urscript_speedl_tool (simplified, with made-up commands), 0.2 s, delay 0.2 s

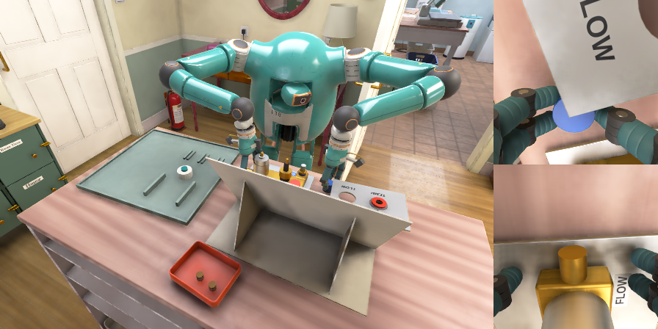R 27 586 741, 15 99 -4, 41 -2 91, 87, tips 0 -53 146, 12 51 146, -12 51 147. L 280 577 671, 0 100 -1, -67 -1 -74, 25, tips 0 21 145, 12 -20 146, -12 -21 146. Base. Camera 1460, 1 60 80, 100 -1 0

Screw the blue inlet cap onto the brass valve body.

right: speedl(in_tool([0.000, 0.000, 0.000, 0.00, 0.00, 0.00]), a=5)
right: rq_move(110)
right: set_thumb([0.000, 0.008, 0.004])
right: set_index([0.000, 0.000, 0.000])
right: set_middle([0.000, 0.000, 0.000])
left: speedl(in_tool([-0.047, 0.018, -0.033, 0.00, 0.00, 0.00]), a=5)
left: rq_move(236)
left: set_thumb([0.000, 0.000, 0.000])
left: set_index([0.000, 0.000, 0.000])
left: set_middle([0.000, 0.000, 0.000])
set_base([0.000, 0.000, 0.00])
